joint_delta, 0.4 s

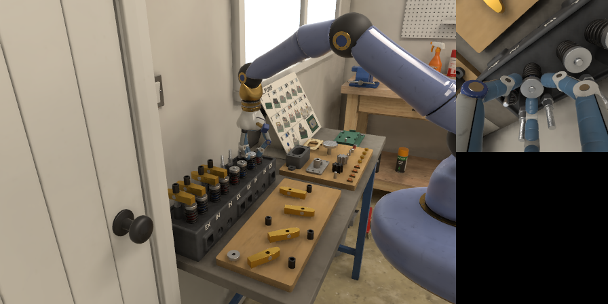R joints 2 49 -12 70 10 61 -40, 632 -91 134, 0 -1 -100, 90 43 0, 29, tips 0 -23 146, 20 11 146, -20 11 146. Torso joints 578. Base. Camera 141 823 594, 49 -77 -40, -85 -52 -3

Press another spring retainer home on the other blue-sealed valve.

R500497500499499505501480t500513495i483491491m517490491 B500500500
